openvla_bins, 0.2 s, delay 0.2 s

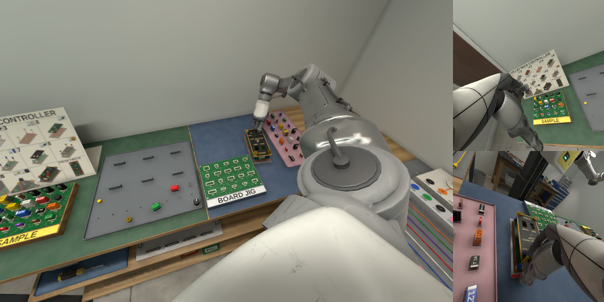R 177 -115 880, 0 66 75, -39 69 -61, 5, tips 17 35 122, 19 64 123, 7 47 73, -11 44 66. L -599 67 239, 0 66 75, 63 58 -51, 104, tips 9 10 133, 25 -112 135, 6 -113 135, -11 -113 131. Base. Head -39 48. Camera 642, 0 -66 -75

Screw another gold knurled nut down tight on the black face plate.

128 128 128 128 180 186 0 128 128 128 128 128 128 128 128 126 128 129 126 128 128 128 128 128 128 255 128 128 128 128 128 128 128 128 128 128 128 128 128 128 128 128 128
